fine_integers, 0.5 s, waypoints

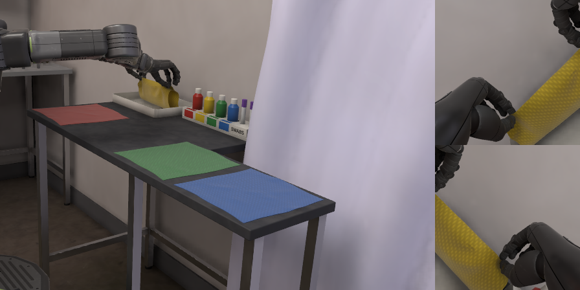R 718 -89 108, 54 -1 -84, 83 21 52, 3, tips 15 43 122, 21 56 125, 5 67 124, -12 59 121, -27 61 110. L 717 97 108, 54 0 -84, -83 20 -53, 1, tips 15 -43 123, 21 -56 126, 4 -63 124, -12 -54 122, -28 -56 110. Base. Camera -402 -1633 445, 64 71 -28, 76 -65 7
71775,-8889,10797,16762,20622,4818,344,1537,4337,12183,2130,5621,12502,456,6743,12413,-1229,5887,12143,-2730,6087,10956,71681,9711,10766,-16783,20646,-4940,125,1531,-4298,12257,2053,-5566,12599,433,-6280,12379,-1212,-5448,12152,-2755,-5605,10961,0,0,0

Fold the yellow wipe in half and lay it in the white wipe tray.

68929,-8833,8732,17080,21010,4374,0,1653,4955,11953,2034,5120,12290,452,6819,12409,-1230,5882,12145,-2723,6084,10957,68803,9738,8638,-17088,21037,-4470,0,1610,-5062,11937,1995,-4526,12201,429,-6325,12371,-1214,-5443,12154,-2748,-5602,10962,2,-16,-3
